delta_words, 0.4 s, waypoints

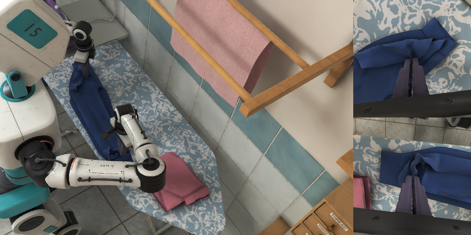R -28 1330 786, 0 100 0, -56 -1 83, 3. L -226 1335 1184, 1 100 0, 16 0 99, 4. Base. Camera 1361, 12 80 59, 99 -14 0

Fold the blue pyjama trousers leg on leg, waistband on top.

R left 1 up 15 near 4 ccw 6 tipright 1 L left 6 up 13 away 2 ccw 1 tipright 2 close 1 B500500500
